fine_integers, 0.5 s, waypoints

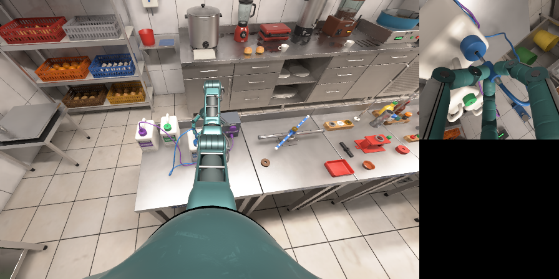R 599 69 227, -35 49 -80, -47 65 60, 10, tips 0 -8 148, 14 8 151, -14 8 151. Base. Camera 105 2 829, 61 1 -79, 2 -100 0
59857,6886,22650,8600,-26793,-8897,1022,0,-796,14791,1400,808,15105,-1394,805,15084,0,0,0

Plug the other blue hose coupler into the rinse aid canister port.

59799,6904,21502,8525,-26935,-8798,0,0,-485,14678,-1498,-190,13205,1404,-194,13284,21,0,1
